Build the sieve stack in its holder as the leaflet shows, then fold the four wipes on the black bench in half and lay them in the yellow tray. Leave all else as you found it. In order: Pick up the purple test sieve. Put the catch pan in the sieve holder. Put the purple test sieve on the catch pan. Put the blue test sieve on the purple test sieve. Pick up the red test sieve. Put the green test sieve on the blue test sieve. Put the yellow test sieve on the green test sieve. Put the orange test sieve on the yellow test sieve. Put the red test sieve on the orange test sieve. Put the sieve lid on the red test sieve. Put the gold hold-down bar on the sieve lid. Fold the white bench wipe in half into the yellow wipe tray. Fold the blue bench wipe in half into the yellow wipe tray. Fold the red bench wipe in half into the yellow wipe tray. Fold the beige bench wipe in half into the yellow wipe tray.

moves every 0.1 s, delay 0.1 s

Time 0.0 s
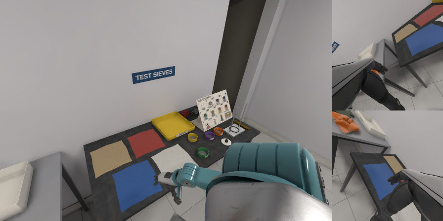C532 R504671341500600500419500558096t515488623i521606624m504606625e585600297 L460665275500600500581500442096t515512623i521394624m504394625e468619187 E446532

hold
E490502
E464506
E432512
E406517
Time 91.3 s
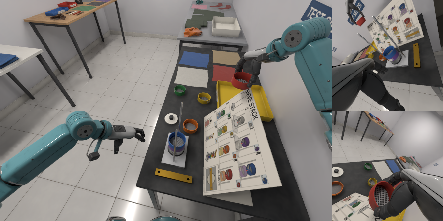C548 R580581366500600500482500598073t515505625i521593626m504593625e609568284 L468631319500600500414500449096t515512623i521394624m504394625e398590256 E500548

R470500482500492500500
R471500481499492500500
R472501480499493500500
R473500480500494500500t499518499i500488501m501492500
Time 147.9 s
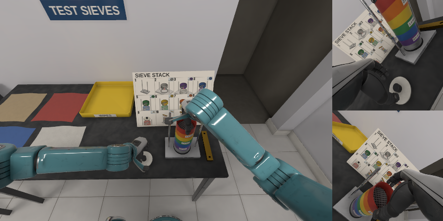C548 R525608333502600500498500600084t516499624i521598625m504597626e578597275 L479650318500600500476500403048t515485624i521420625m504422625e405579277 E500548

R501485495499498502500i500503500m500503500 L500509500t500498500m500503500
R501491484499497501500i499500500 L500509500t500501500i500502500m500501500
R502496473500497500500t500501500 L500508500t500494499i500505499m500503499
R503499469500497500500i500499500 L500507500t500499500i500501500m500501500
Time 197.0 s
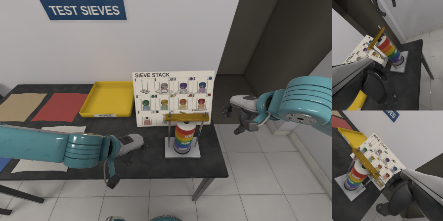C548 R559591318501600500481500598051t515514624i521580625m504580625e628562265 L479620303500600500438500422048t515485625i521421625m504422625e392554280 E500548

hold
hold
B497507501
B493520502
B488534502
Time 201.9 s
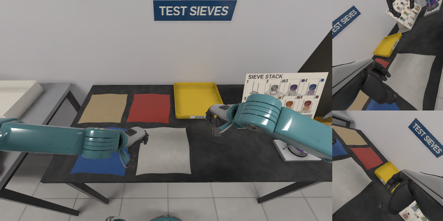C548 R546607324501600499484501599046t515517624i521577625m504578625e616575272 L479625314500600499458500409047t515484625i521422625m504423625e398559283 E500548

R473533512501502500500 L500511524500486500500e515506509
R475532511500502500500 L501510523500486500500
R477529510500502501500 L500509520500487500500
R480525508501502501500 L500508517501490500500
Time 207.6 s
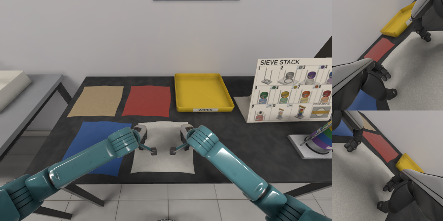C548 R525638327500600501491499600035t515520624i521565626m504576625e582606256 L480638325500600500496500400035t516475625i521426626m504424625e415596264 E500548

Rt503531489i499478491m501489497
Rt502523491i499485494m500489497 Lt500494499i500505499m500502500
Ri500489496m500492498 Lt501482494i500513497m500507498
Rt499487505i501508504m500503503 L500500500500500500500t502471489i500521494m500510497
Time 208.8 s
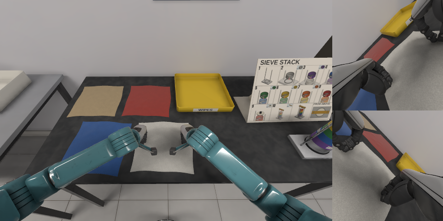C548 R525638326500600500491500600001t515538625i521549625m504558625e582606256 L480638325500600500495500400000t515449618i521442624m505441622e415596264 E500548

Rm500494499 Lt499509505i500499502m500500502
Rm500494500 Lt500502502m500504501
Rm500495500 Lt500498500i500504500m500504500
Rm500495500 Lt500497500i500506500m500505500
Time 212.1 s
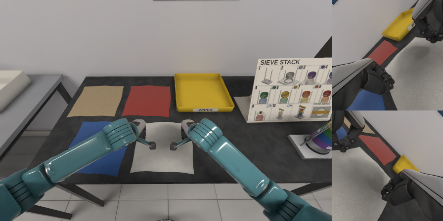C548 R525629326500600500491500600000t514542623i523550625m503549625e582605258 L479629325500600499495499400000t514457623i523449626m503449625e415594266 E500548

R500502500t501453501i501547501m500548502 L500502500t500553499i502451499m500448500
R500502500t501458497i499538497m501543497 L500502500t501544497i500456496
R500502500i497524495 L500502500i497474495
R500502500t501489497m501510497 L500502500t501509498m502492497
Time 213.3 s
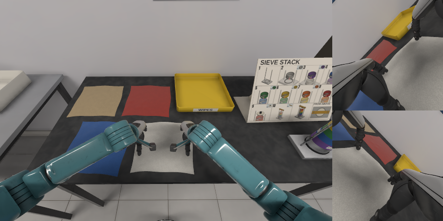C548 R525632326500600500491500600096t516488623i521606624m504607626e582605257 L479631325500600499494499400096t515512623i521398625m504394625e415595266 E500548

R500503500 L500502500
R500503500 L500503500
R500502500 L500503500
R500502500 L500503500
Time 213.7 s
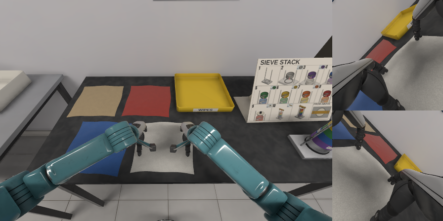C548 R525633326500600500491500600096t515488623i521606624m504607626e582606256 L479632325500600499495499400096t515512623i521398625m504394625e415595265 E500548

R500503500500501500500 L500502500
R500503500 L500502500
L500502500500501500500
R500502499 L500503500
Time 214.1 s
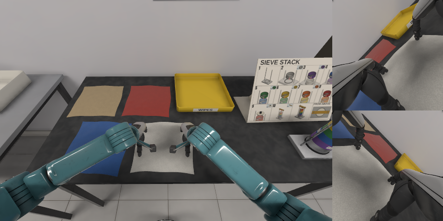C548 R525634326500600500492500600096t515488623i521606624m504607626e582606256 L479633325500600499495499400096t515512623i521398625m504394625e415596265 E500548

R500503499
R500503500 L500502500
R500502500 L500502500
R500502500 L500503500
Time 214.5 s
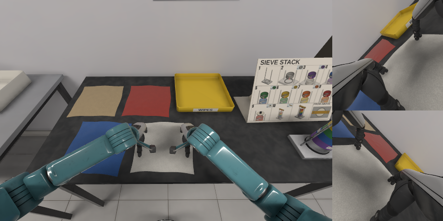C548 R525635325500600500492500600096t515488623i521606624m504607626e582606256 L479634325500600499494499400096t515512623i521398625m504394625e415596265 E500548

R500502500 L500503500
R500502500 L500502499
R500502500 L500502499
R500502500 L500502500
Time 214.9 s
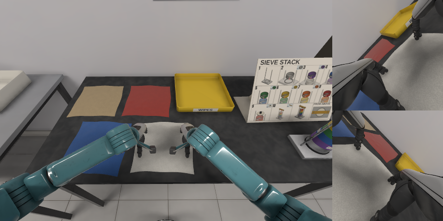C548 R525636325500600500492500600096t515488623i521606624m504607626e582606255 L479635325500600499494499400096t515512623i521398625m504394625e415596264 E500548

R500502500 L500502500
R500502500 L500502500
hold
R500501500 L500502500
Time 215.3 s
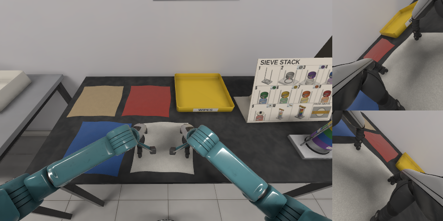C548 R525637325500600500492500600096t515488623i521606624m504607626e582606255 L479636325500600499494499400096t515512623i521398625m504394625e415596264 E500548

R500502500
L500502500
hold
R500500500
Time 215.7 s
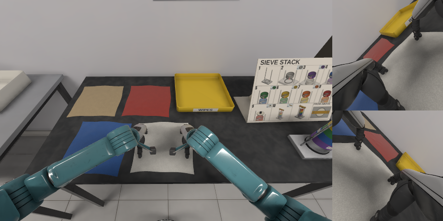C548 R525637325500600500492500600096t515488623i521606624m504607626e582606255 L479637325500600499494499400096t515512623i521398625m504394625e415596264 E500548

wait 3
R500501500 L500501500
R500503500 L500502500
R500504500 L500503500
R500504499 L500503500
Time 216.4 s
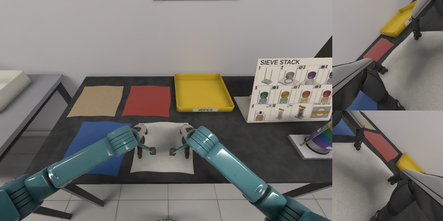C548 R525638326500600500492500600096t515488623i521606624m504606626e582606255 L479638325500600499494499400096t515512623i521397625m504394625e415596264 E500548

L500504500
hold
hold
R500504500498500500500
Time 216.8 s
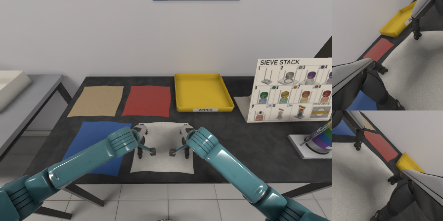C548 R525638326500600501492499600096t515488623i521606624m504607625e582607254 L479638325500600500494500400096t515512623i521397625m504394625e415597263 E500548

L499504500
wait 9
Rm500499500
hold
Lm501499500
R500503500
hold
L500503500m500499501
hold
hold
hold
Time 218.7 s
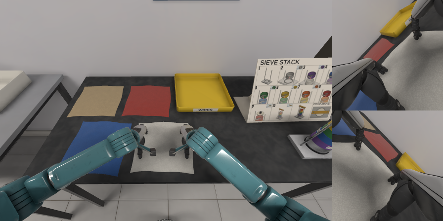C548 R525638326500600501492499600096t515488623i521606624m504606625e582607255 L479638325500600501494501400096t515512623i521396625m504394625e415597263 E500548

hold
Rm500499501
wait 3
R500503499499500500500
L500504500499500500500
R500504500500500500500m500499501 L500503500500500500500
L499503500
R501503499
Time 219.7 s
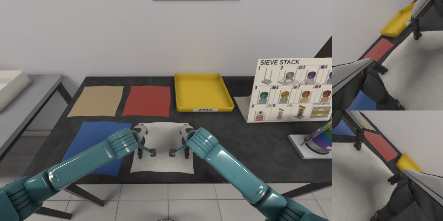C548 R525638326500600502492498600096t515488623i521606624m504606625e582607254 L479638325500600502494502400096t515512623i521396625m504394626e415597263 E500548

R501503499499500500500 L500503500499500500500
Lm500499499
R500504500
hold
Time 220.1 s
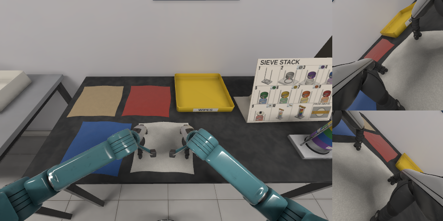C548 R525638326500600503492497600096t515488623i521606624m504606626e582607254 L479638325500600502494502400096t515512623i521396625m504394625e415597262 E500548

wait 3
Rm500501500 Lm500500501
Rt500500499
Rt500501499
hold
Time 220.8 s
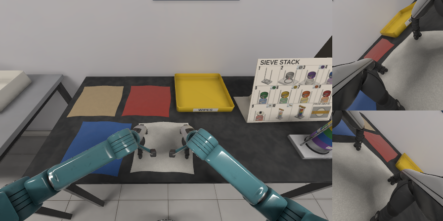C548 R525638326500600503492497600096t515488622i521606624m504606626e582607254 L479638325500600502494502400096t515512623i521396625m504394625e415597263 E500548

Rt500502501 Lt500500499
Rt500500502
Lm501499500
Rt500499500 Lt500500501
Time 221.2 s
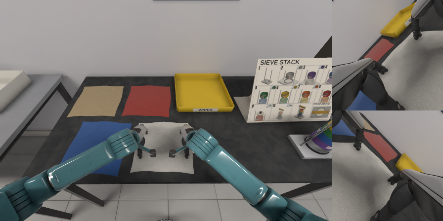C548 R525638326500600503493497600096t515489623i521606624m504606626e582607254 L480638325500600502494502400096t515512622i521396625m504394625e415597263 E500548

Rt500498499 L499503500t500501501
hold
Rt500497499m500500499
Rt500497499 L500503500
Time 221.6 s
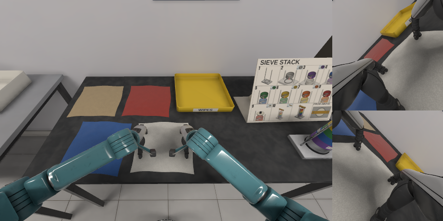C548 R525638326500600502493498600096t515489623i521606624m504607625e582607254 L479638325500600502494502400096t515512623i521396625m504394625e415597263 E500548

Rt500506501i500497501m500496500 Lt500492501i500504500m500504500
Rt500512501i500491501m500490500 Lt500487501i500509500m500509500
Rt500515502i500488501m500486501 Lt500484501i500510500m500512500
Rt500513502i500488500m500486501 Lt500484501i500508499m500513500
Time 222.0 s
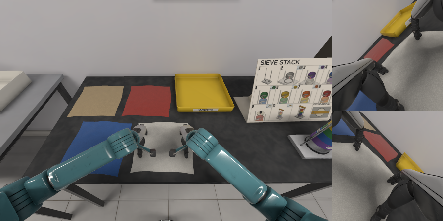C548 R525638326500600502492498600094t515493623i521599626m504603624e582607254 L479638325500600502494502400092t515507624i521402626m504398625e415597263 E500548

Ri500489500m500487501 Lt500499501i500509500m500513501
R501505499t500499500i500495500m500501500 Li500505500m500512500
Rt500498500m500499500 Li500505500m500505500
R501504500t501514502i500490500m500493500 Lm500505500
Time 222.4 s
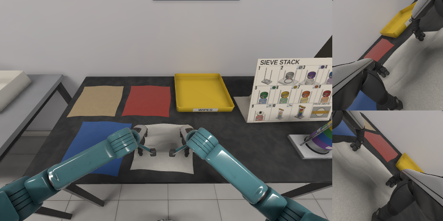C548 R525638326500600502492498600080t515496624i521588625m504594625e582607254 L480638326500600501494501400075t515501625i521412625m504411625e415597263 E500548

Rt501528501i500482499m500488500 L499503499t501492500i500505500m500501500
R501503499t501536499i499479498m500486499 Lt501479501i500512500m500506500
Rt502535497i499484497m500488498 Lt502466498i500520498m500511499
Rt502531495i500489497m500491498 Lt502465496i500519497m500512498
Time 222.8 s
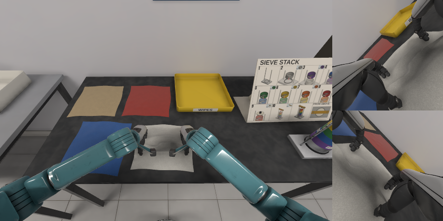C548 R525637325500600501492499600050t515510626i520569624m504582625e582607255 L480638325500600501494501400063t515496625i521421625m504414625e415597263 E500548

R501504503t501492498i501520502m500506501 Lt502470495i500513497m500510498
R500503502t500481499 Lt500511499i500481502m500492501
R500501500500500500500t500476500 L500500500500500500500t499526501
Rt499481499 Lt499530500
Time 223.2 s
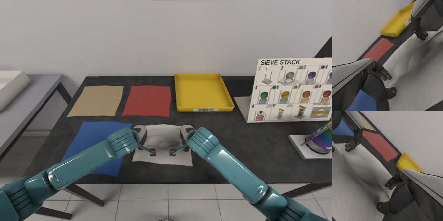C548 R525638325500600501493499600055t516514624i521583626m504585625e582607254 L479638325500600501494501400038t516476624i521427625m504419624e415597263 E500548

Rt500487498 Lt500521498i500488499
Rt500501500 Lt500502499i501493499
Rt500507501 Lt500494501
Li500501500
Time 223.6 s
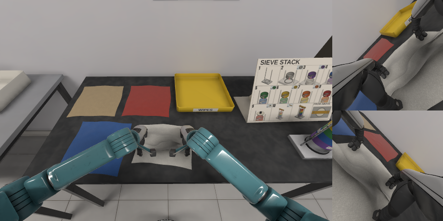C548 R525638325500600501492499600071t515501623i521586626m504586625e582607254 L479638325500600500494500400071t515499623i521411625m505414625e415597263 E500548

Rt500502501i500499500m500498501 Lt500498501i500503501m499501501
Rt500505500i500496500m500495500 Lt500495500i500507500m500505500
R500502501499500500500 L500502500499500500500i500506500
Ri500496500m500495500 L500502500i500505500m500505500
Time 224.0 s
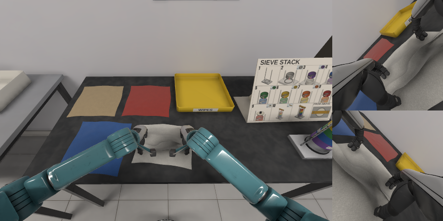C548 R525638325500600501492499600063t515507624i521584626m504585625e582607254 L479638325500600501494501400062t515493624i521415625m504416625e415597263 E500548

Rt500505500i500495500m500495500 Lt500495500i500506500m500505500
R500502499t500505500m500495500 Lt500495500
Rt500505500i500495500m500495500 Lt500495500i500505500m500505500
Rt500505500i500495500m500495500 Lt500496500i500505500
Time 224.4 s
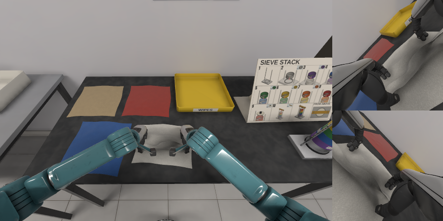C548 R525638325500600501492499600055t515511624i521579626m504583625e582607254 L479638325500600500494500400052t515487624i521422625m504418625e415597263 E500548

Rt500505500i500494500m500495500 Lt500496500m500505500
Ri500494500m500495500 Lt500496500i500505500m500505500
Rt500505500i500494500m500495500 Lt500496500i500504500
Ri500493500m500495500 Lt500496500i500504500m500505500
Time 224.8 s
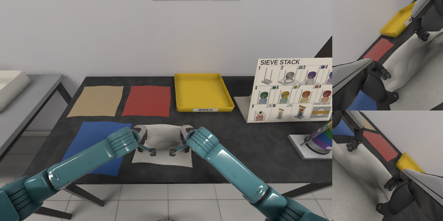C548 R525638325500600501492499600047t515515624i521575626m504578625e582607254 L479638325500600500494500400044t515483624i521428625m504420625e415597263 E500548

Rt500504500i500497499m500495500 Lt500496500i500504500m500505500
Rt500504500m500495500 Lt500496500i500504500m500501500
Rt500504500m500495500 Lt500496500i500504500
Rt500504500m500495500 Lt500496500i500504500
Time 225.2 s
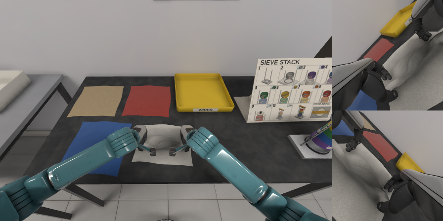C548 R525638325500600501492499600039t515519624i521572625m504574626e582607254 L479638325500600500494500400037t515479624i521432625m504420626e415597263 E500548

Rt500505500m500494500 Lt500496500i500504500
Rt500505500m500499500 Lt500496500i500505500
Rt500505500 Lt500496500i500505500
Rt500505500 Lt500496500i500505500
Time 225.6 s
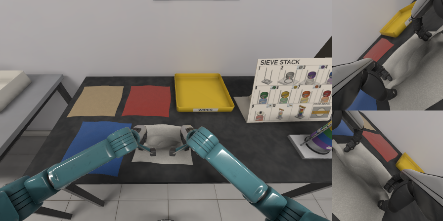C548 R525637325500600501492499600034t515523625i521572625m504572626e582607254 L479638325500600500494500400031t516475624i521437625m504420625e415597263 E500548

Rt500506499 Lt500496500i500505500
Lt500496500i500506500
Rt500506499 Lt499496500i500503500
Rt500503500 Lt499496500i500502499
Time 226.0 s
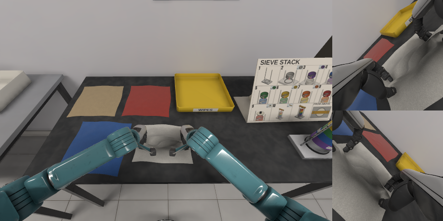C548 R525638325500600501492499600030t515528624i521572625m504573626e582607254 L479638325500600500494500400024t516470625i521440627m504421625e415597263 E500548

Lt500496500m500499500
Rt500502501 Lt500496500
Rt500503500 Lt500496500
Rt500504500 Lt500496500
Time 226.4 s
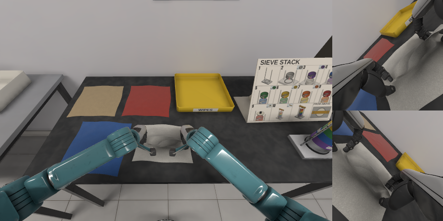C548 R525638325500600501492499600028t515530625i521572625m504573626e582607254 L479638325500600500494500400020t515465625i522439626m504420625e415597263 E500548

Rt500505500 Lt500496500
Lt500496500
Rt500506499 Lt500495500
Rt501511496i500494499m500495498 Lt500495500
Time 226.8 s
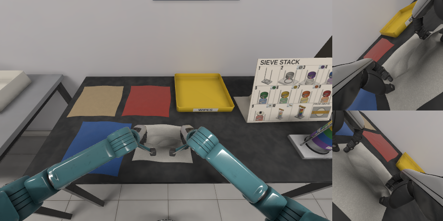C548 R525637325500600500492500600025t515532625i521572625m504572626e582607254 L479638325500600500494500400016t515461625i522439626m504420625e415597263 E500548

Rt502523491i499486497m500491497 Lt500493500
Rt504531485i499480494m500488496
Rt503522489 Lt501494497i499505498m500502499
Rt502515493i500488496 Lt502480492i499515496m500509499
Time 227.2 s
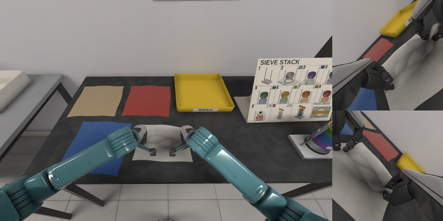C548 R525638325500600500492500600000t516549619i521562623m504564623e582607254 L480638325500600500494500400013t515458626i522440626m504420625e415597263 E500548

Lt504469485i498522492m500513498
Rt502516492i500487496m500495499 Lt504468484i498524490m500512498
Rt502516491i499486495m501494498
Rt502517491i499485495m501493498 Lt508479489m500503499
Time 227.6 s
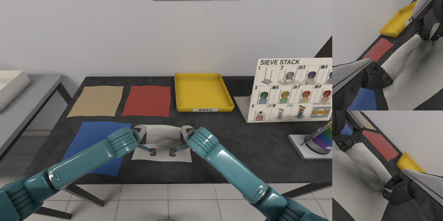C548 R525638325500600500492500600000t517549619i521562624m504564623e582607254 L479638325500600500494500400000t511441619i521451623m504432623e415597263 E500548

Lt507485492i498511494
Rm500493498 Lt503514507i500495504m500501502
Rt502518491i500484494 Lm500502502
Li499497503m500503501
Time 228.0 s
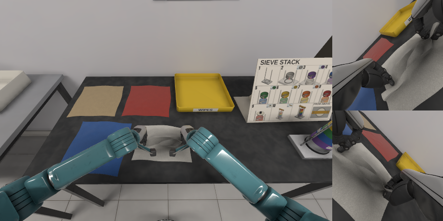C548 R525638325500600500492500600000t517549620i521562624m505563624e582607254 L479638325500600500494500400000t512443621i522452624m504432624e415597263 E500548

Ri499484494m500493497 Li499502500m500504501
Rt502519490m500492497 Lm500505500
Lm500505500
Lt505497500i499504499m500503499
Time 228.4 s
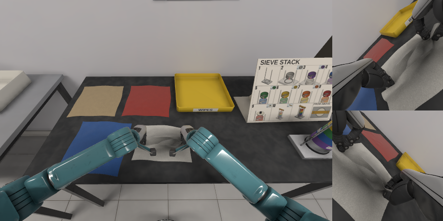C548 R525638325500600500492500600000t517549620i521563624m504563624e582607254 L479638325500600500494500400000t510449623i521452625m504435626e415597263 E500548

Ri500483494 Lt507485494i498512495m500506498
Lt508474487i497519491m500509496
R500501500 Lt509473485i498521489m500510496
Lt510474486
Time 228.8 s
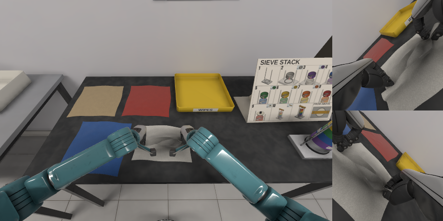C548 R525638325500600500492500600000t517549620i521563624m504563624e582607254 L479638325500600500494500400000t509446622i520454624m504437625e415597263 E500548

hold
hold
Li498516491
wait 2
L500497500i498516491
L500492500
L500489500
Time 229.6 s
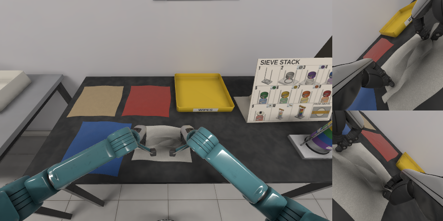C548 R525638325500600500493500600000t517549620i521563624m504563624e582607254 L479638325500600500494500400000t510444621i520457623m504437625e415597263 E500548

L500489500
L500489501
L500490501
L500494500
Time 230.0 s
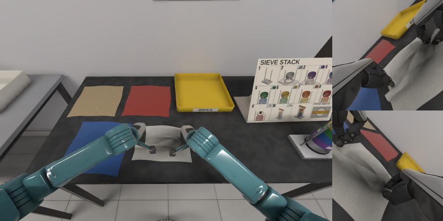C548 R525638325500600500493500600000t517549620i521563624m504563624e582607254 L479633325500600500494500400000t510444621i520457623m504437625e415596264 E500548

L500497500
Lt509484489i499511493m501509496
Lt507492493i500506497m500505498
Lt506496497i500502499m500503499
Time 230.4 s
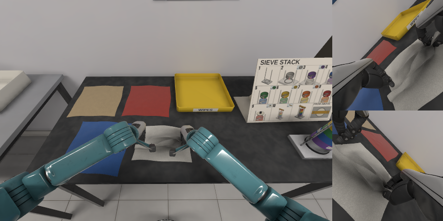C548 R525638325500600500493500600000t517549620i521563624m504563624e582607254 L479631325500600500494500400000t510444621i520457623m504437625e415596265 E500548

Lt505507501i501492502m500499500
Lt502527506i501476504m500490501
Lt500539506i503465503m500488501
Li502468503m500486501
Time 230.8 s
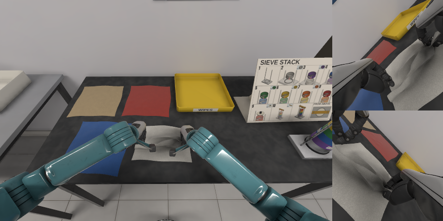C548 R525638325500600500493500600000t517549620i521563624m504563624e582607254 L479631325500600500494500400000t511449620i521453623m504434625e415596265 E500548

Lt502521501i500482500m500492500
hold
Li499498500
Li499500500
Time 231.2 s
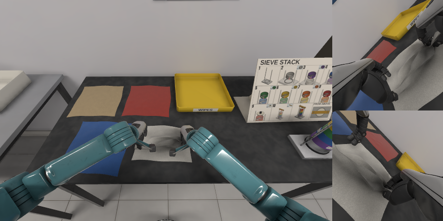C548 R525638325500600500493500600000t517549620i521563624m504563624e582607254 L479631325500600500494500400048t513484625i523421625m504421626e415596265 E500548

Li499500500
Lt501499500i499501500m500501500
Li499501500
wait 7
L501501498
L502501496
